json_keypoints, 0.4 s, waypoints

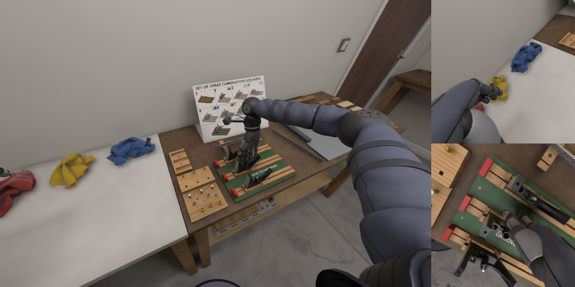R 485 -265 91, -84 -8 -53, 53 5 -85, 30, tips 55 104 74, 27 144 97, 5 154 102, -18 145 98, -40 123 85. L 371 371 306, 0 0 -100, -100 0 0, 96, tips 15 12 123, 21 -106 124, 4 -106 125, -13 -107 122, -28 -104 102. Base. Camera 131 -20 571, 72 -18 -68, -24 -97 0
{"right": {"points": [586.5, -255.4, 154.4, 472.0, -266.1, 112.0, 498.4, -263.8, 69.7], "thumb": [55.4, 103.7, 74.2], "index": [26.9, 143.6, 96.9], "middle": [4.9, 153.6, 101.6], "ring": [-17.5, 144.5, 97.8], "little": [-39.6, 122.8, 85.3]}, "left": {"points": [371.2, 371.3, 426.0, 313.2, 371.0, 306.0, 429.2, 371.1, 306.0], "thumb": [15.1, 12.0, 123.1], "index": [21.1, -105.7, 124.2], "middle": [4.0, -106.2, 125.3], "ring": [-12.5, -106.9, 121.5], "little": [-28.1, -104.4, 102.2]}, "base": [0.0, 0.0, 0.000]}

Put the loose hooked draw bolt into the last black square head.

{"right": {"points": [584.2, -247.7, 154.1, 469.9, -258.3, 111.5, 495.6, -256.0, 69.9], "thumb": [56.2, 103.6, 74.8], "index": [26.8, 144.3, 96.6], "middle": [5.0, 151.1, 104.3], "ring": [-17.5, 144.7, 97.7]}, "left": {"points": [371.6, 370.6, 426.1, 313.7, 370.3, 306.1, 429.7, 370.4, 306.2]}}
